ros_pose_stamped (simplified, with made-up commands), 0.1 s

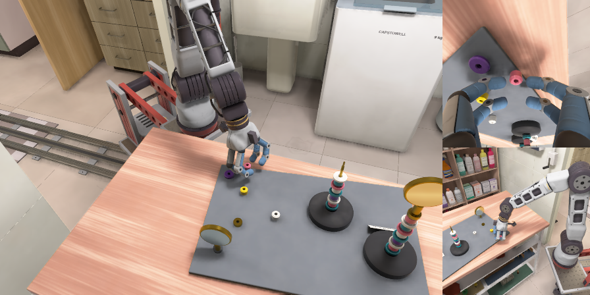R 774 -118 880, 31 3 -95, -8 100 0, 29, tips 19 -22 131, 18 23 130, -18 23 130, -18 -23 131. Base. Camera 1229 -546 1607, -57 41 -71, 64 76 -7
pose: {position: {x: 0.7741, y: -0.1182, z: 0.8801}, orientation: {x: -0.040, y: 0.987, z: 0.007, w: 0.158}}
gripper: {position: 0.0289}
thumb: {thumb_x: 0.0188, thumb_y: -0.0221, thumb_z: 0.1306}
index: {index_x: 0.0184, index_y: 0.0228, index_z: 0.1303}
middle: {middle_x: -0.0184, middle_y: 0.0231, middle_z: 0.1303}
ring: {ring_x: -0.0184, ring_y: -0.0225, ring_z: 0.1305}
base: {forward: 0.0000, left: 0.0000, turn_left: 0.000}

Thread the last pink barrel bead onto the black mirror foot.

pose: {position: {x: 0.7735, y: -0.1182, z: 0.8716}, orientation: {x: -0.038, y: 0.987, z: 0.004, w: 0.157}}
gripper: {position: 0.0244}
thumb: {thumb_x: 0.0183, thumb_y: -0.0206, thumb_z: 0.1301}
index: {index_x: 0.0184, index_y: 0.0206, index_z: 0.1298}
middle: {middle_x: -0.0184, middle_y: 0.0209, middle_z: 0.1298}
ring: {ring_x: -0.0184, ring_y: -0.0204, ring_z: 0.1305}
base: {forward: -0.0002, left: -0.0001, turn_left: 0.000}
